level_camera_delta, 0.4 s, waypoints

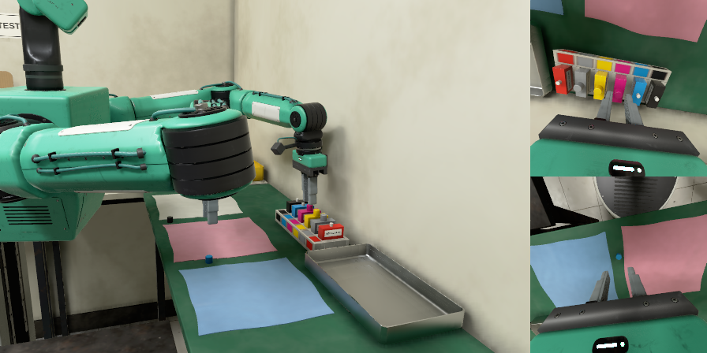R -111 317 891, 0 100 0, -34 0 94, 34. L 123 335 1086, 7 100 0, -33 2 94, 22. Base. Camera 428, 1 25 97, 100 -2 0

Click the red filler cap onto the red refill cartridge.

R500500500500500500500 L458480546500500500500 B500500500
